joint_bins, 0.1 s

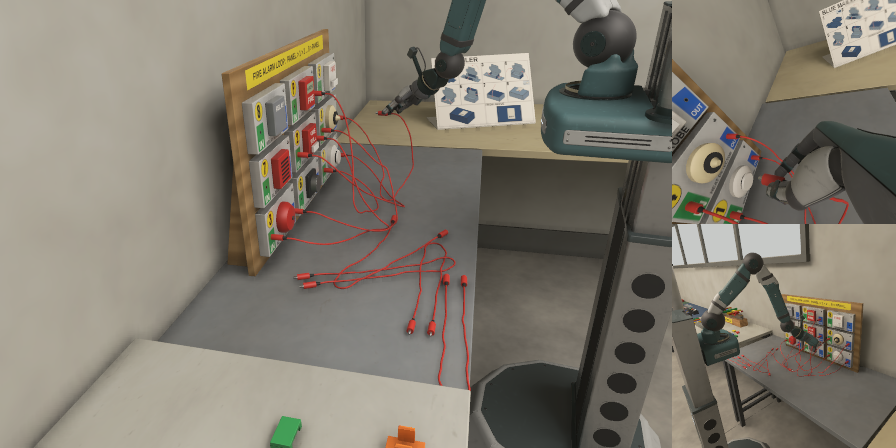R joints 25 37 126 -31 89, 577 -204 1051, 78 30 -54, 8 -92 -39, 1, tips 15 36 125, 16 59 126, 6 45 63. Torso joints 796. Base. Camera 155 1236 1442, 34 -83 -45, -93 -36 -4

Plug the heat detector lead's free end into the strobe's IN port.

123 119 124 146 135 0 129 129 127 128 128 128 128 128 128 128 128 128 128
